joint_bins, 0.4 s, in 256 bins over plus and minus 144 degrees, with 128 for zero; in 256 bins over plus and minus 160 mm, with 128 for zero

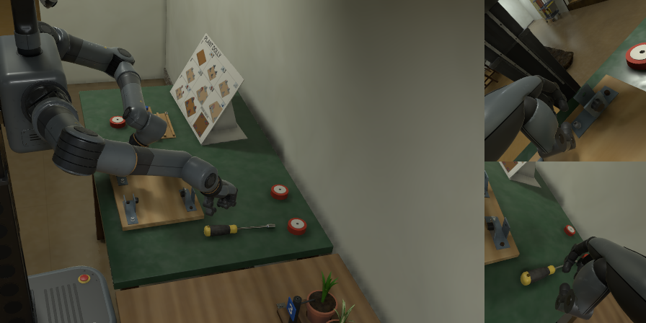R joints 31 108 -56 124 92 -23 0, 493 -370 943, 1 0 -100, 87 49 1, 8, tips 17 29 107, 25 64 109, 6 44 75, -13 40 66. L joints 60 26 -78 113 99 -96 -99, 284 -25 865, 1 0 -100, 95 -30 1, 8, tips 17 -29 108, 25 -64 109, 6 -43 75, -13 -40 66. Torso joints 685. Base. Camera 2 -1532 2022, 35 74 -58, 93 -37 9

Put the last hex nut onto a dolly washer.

128 128 128 128 128 128 128 21 128 128 128 128 128 128 128 128 128 128 128 128 129 129 130 130 130 127 130 23 128 128 128 128 128 128 128 128 128 128 128 128 128 128 128 128
